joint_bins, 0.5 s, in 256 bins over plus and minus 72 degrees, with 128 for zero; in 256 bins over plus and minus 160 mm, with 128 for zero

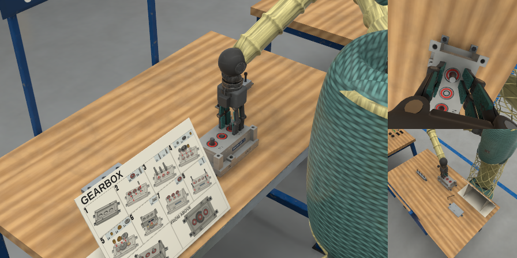R joints 113 57 42 125 84 60 -18, 574 -292 92, 0 0 -100, -99 14 0, 40. Torso joints 809. Base. Camera -146 1079 1242, 43 -68 -60, -85 -52 -2

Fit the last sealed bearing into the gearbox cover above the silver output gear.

135 131 128 128 134 133 115 92 128 128 128 128
